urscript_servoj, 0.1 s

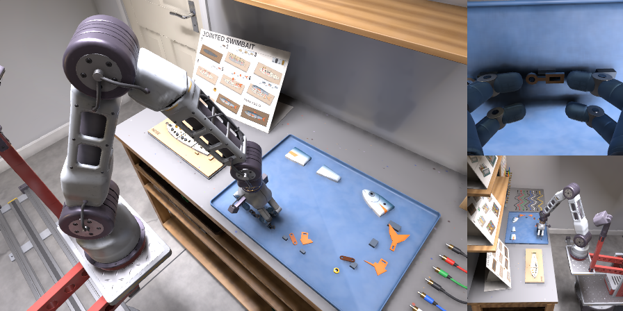R joints 38 20 130 13 24 -139, 667 -244 11, 14 1 -99, 0 100 1, 41, tips 18 -29 131, 18 29 131, -18 29 131, -18 -29 131. Torso joints 303. Base. Camera 290 -616 806, 44 54 -72, 70 -71 -9
servoj([0.6564, 0.3529, 2.2747, 0.2267, 0.4178, -2.4304])
rq_move(171)
set_thumb([0.018, -0.029, 0.131])
set_index([0.018, 0.029, 0.131])
set_middle([-0.018, 0.029, 0.131])
set_ring([-0.018, -0.029, 0.131])
set_torso([0.303])
set_base([0.000, 0.000, 0.0000])

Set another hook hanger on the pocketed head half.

rq_move(190)
set_thumb([0.018, -0.024, 0.131])
set_index([0.018, 0.024, 0.131])
set_middle([-0.018, 0.024, 0.131])
set_ring([-0.018, -0.023, 0.131])
